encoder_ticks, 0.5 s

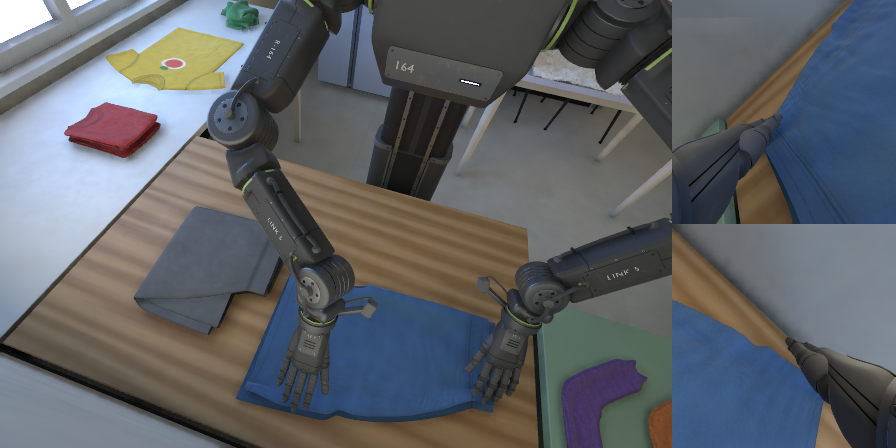R joints 54 20 -84 73 36 -61 64, 552 -61 70, -21 0 -98, 98 1 -21, 25, tips 47 87 63, 23 120 82, 4 129 86, -15 121 82, -33 101 74. L joints 68 54 -120 103 24 -43 90, 422 253 41, -21 0 -98, -98 -1 21, 25, tips 47 -87 63, 23 -120 82, 4 -129 86, -15 -122 82, -33 -103 71. Torso joints 849. Base. Camera 718 -19 712, -59 -13 -80, -31 95 7
2663,2275,1096,2877,2455,1350,2774,25,47,87,63,23,120,82,4,129,86,-15,121,82,-33,101,74,2816,2661,679,3222,2324,1560,3073,25,47,-87,63,23,-120,82,4,-129,86,-15,-122,82,-33,-103,71,849,0,0,2048

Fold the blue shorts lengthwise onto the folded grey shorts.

2662,2274,1096,2875,2455,1351,2774,25,47,87,63,23,120,81,4,129,86,-15,121,82,-33,103,72,2881,2692,678,3361,2357,1457,3074,25,47,-88,63,23,-120,82,4,-128,86,-14,-122,82,-33,-103,72,850,0,0,2048
